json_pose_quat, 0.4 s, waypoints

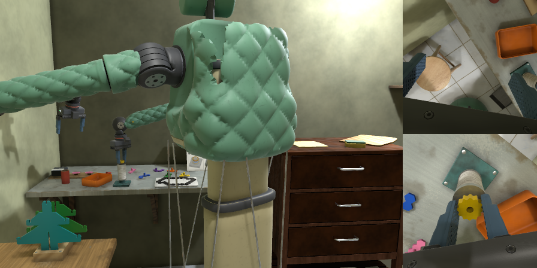R 740 152 140, -1 0 -100, -31 95 0, 30. L 708 421 340, 29 8 -95, 27 -96 0, 110. Base. Camera -979 719 553, 83 -54 -15, -54 -84 0
{"right": {"position": [0.740, 0.152, 0.140], "rotation": [0.002, 0.158, -0.988, -0.001], "gripper": 0.030}, "left": {"position": [0.708, 0.421, 0.340], "rotation": [0.021, -0.979, -0.134, -0.149], "gripper": 0.110}, "base": [0.000, 0.000, 0.000]}

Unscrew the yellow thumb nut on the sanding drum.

{"right": {"position": [0.741, 0.152, 0.143], "rotation": [0.003, 0.158, -0.988, -0.001], "gripper": 0.042}, "left": {"position": [0.707, 0.421, 0.340]}}
